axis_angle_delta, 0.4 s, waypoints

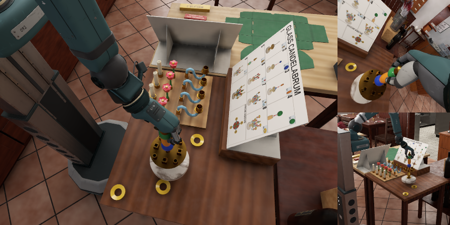R 546 -155 292, 0 0 -100, 94 -34 0, 21, tips 16 29 124, 22 64 125, 3 65 126. Base. Camera 626 -380 799, -15 50 -86, 98 21 -5

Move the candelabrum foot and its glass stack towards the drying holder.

position: -10.3 4.1 0.6; rotation: 0.00 0.05 1.00 0.9; gripper: 0.6; thumb: 0.2 2.6 -1.0; index: -0.1 -1.6 -0.6; middle: 0.1 -1.0 -0.4
base: 0.0 0.0 0.0
